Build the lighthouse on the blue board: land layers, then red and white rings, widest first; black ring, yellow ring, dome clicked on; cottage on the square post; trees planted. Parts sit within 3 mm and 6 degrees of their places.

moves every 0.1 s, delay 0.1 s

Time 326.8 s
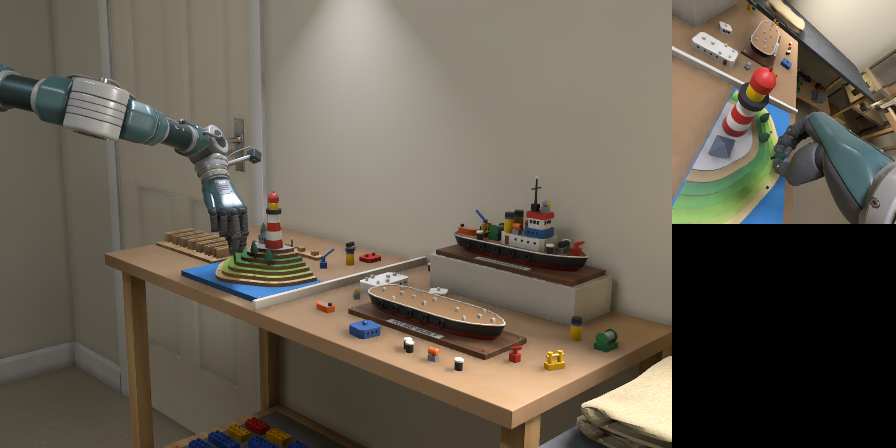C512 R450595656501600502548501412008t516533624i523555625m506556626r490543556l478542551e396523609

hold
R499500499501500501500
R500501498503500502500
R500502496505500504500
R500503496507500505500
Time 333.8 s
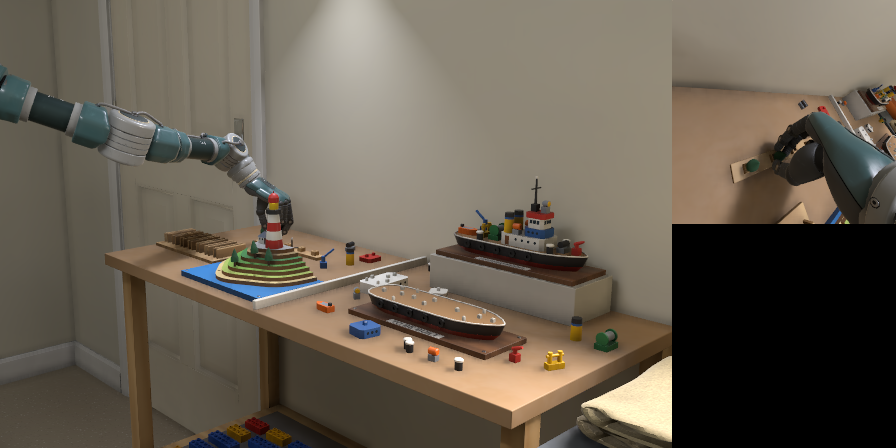C512 R464605732500600503600500496011t515532625i524557626m507558626r490540566l479540559e395541661

R498499500t501505499i499497499m499495499r500500499
Rt501509497i498496498m499493498r500500497l500500498
Rt502511497
Rt501511497i499495498m500494498r500500497l501500497
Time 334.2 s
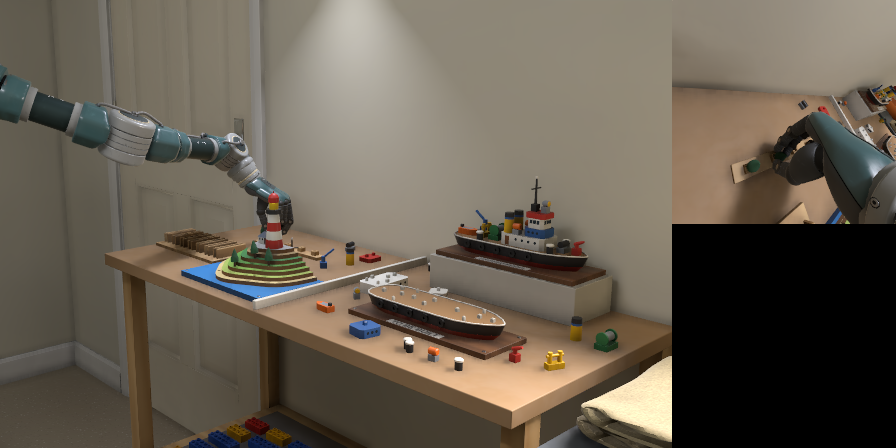C512 R464605733500600503600500496008t515533624i523556626m506556625r490540565l479540558e395541661

Rr500500497
R498498499t500511497m500493498r500500497l501501498
R498493500r500500497l500500498
R498486500i499494498m500493497r500500497l500500498
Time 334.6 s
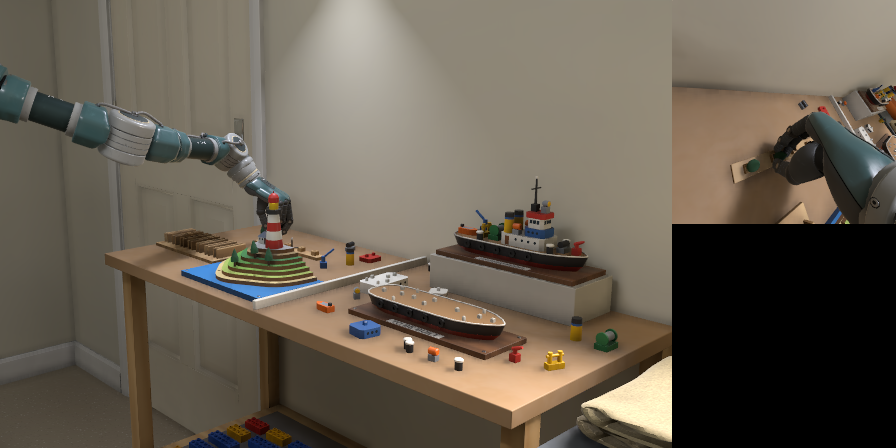C512 R464605732500600503600500496008t515533624i524556626m506556626r490540561l479540555e395541661

R498475499t500512497l500500498
R496468495r500501497l500501498
R490468481500503500500t500513496l500501498
R483473465500506500500
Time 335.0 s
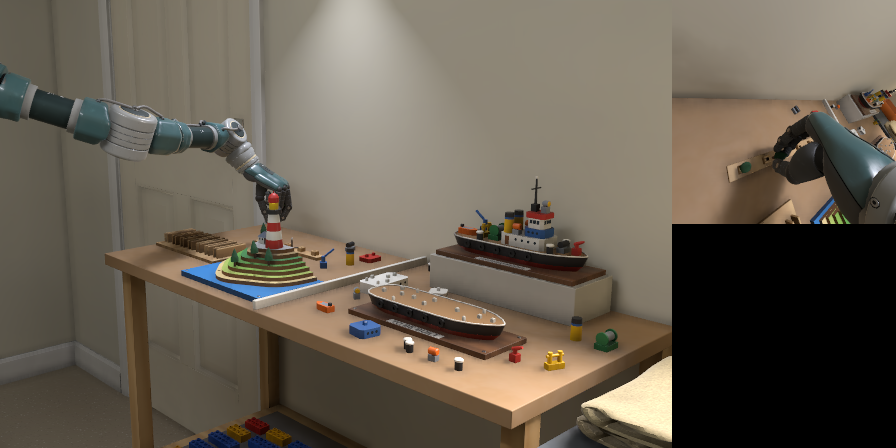C512 R463594732500600503600500496008t515533625i524555625m507556626r490540558l479541552e396538658

R478478455500507500500t500514495m499492496r500501499l500501499e508489450
R476481453500507500500t500514495i498494497e505486449
R475483452500508501500m499491496r500502499
R475484452500508501500
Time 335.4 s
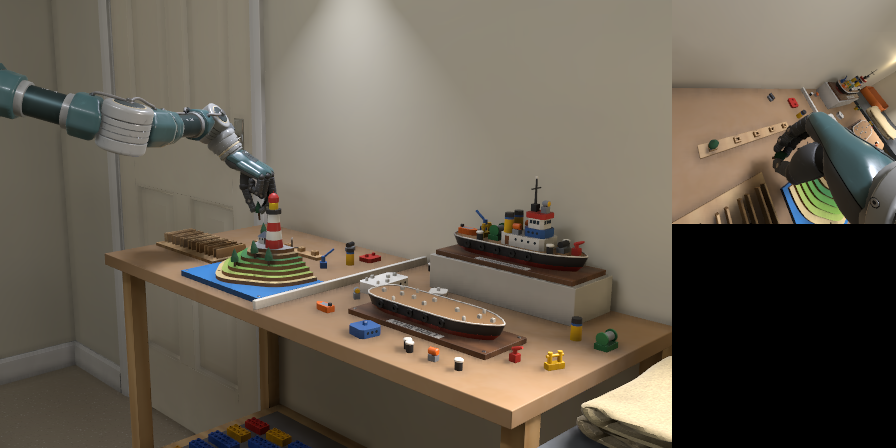C512 R455586713501600504599499486007t515534624i524555625m506556626r490541557l478542551e400534638

R476484452500508501500
R476483452500508501500
R477483452500508501500
R479484451500508500500
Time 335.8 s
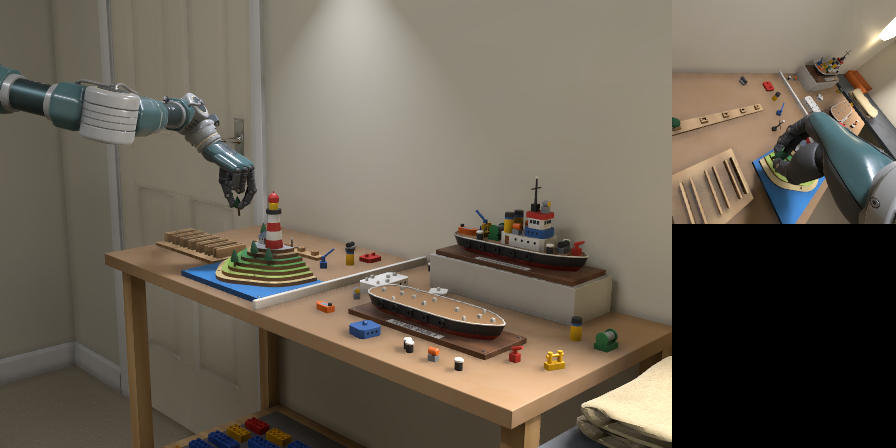C512 R446579694501600504597500475007t515534624i524555625m506556626r490543556l478542551e399526619

R486488448500508500500
R495493446500509501500
R507499447500509501500
R517504450500509500500
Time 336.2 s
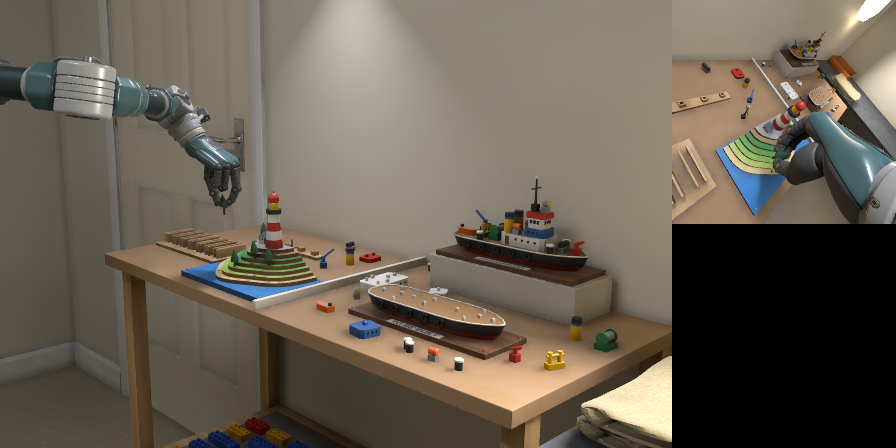C512 R442575672502600504593500464007t515534624i524555625m506556626r490543556l478542551e394514602

R526508453499508500500
R530512456499508500500
R529518461500507500500
R525526466500506500500
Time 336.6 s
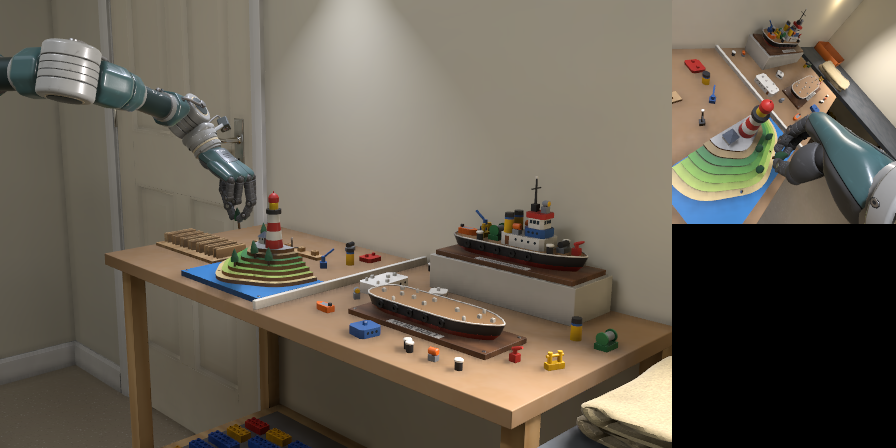C512 R454579654502600503588500453007t515534624i524555625m506556626r490543556l478542551e390507595

R515534479500505499500t499514496i499494498
R506539491500503499500
R500532498
R498521500500501500500
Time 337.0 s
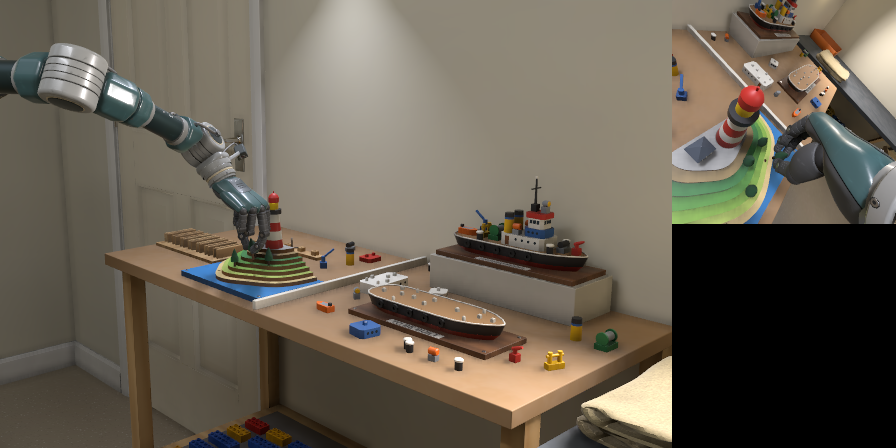C512 R460594646502600504586500448007t515534624i524555625m506556626r490543556l478542551e391509596

R498509500
hold
hold
hold
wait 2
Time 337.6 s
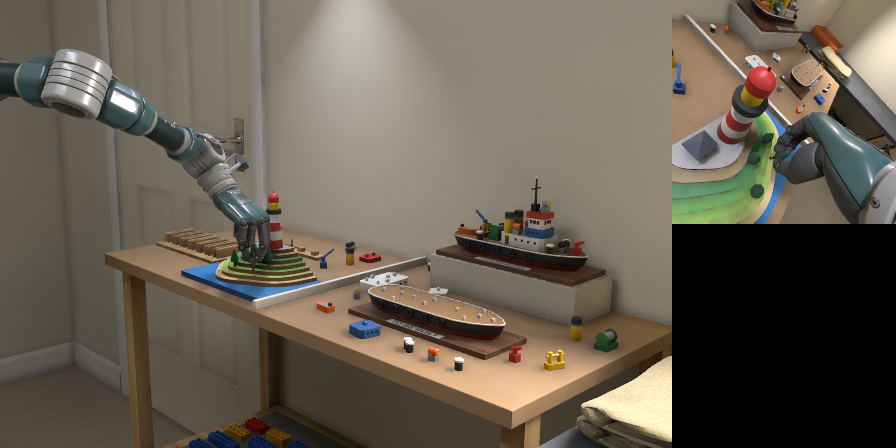C512 R460598646502600504585501448007t515534624i524555625m506556626r490543556l478542551e392512598

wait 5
R499500500499500501500
R500502500498500503500
R501503501497500504500
R501503502497500505500
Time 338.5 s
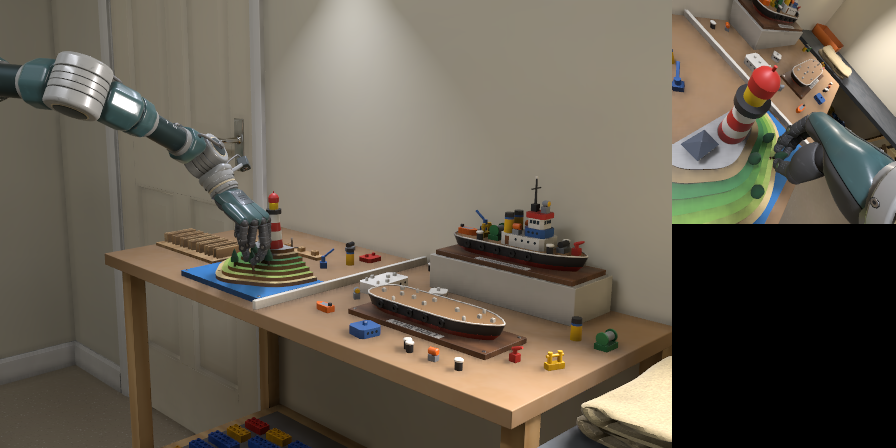C512 R460598646499600502585502448007t515534624i524555625m506556626r490543556l478542551e392513599

R500503501498500504500
R500502500
R499502500499500500500
R498502500
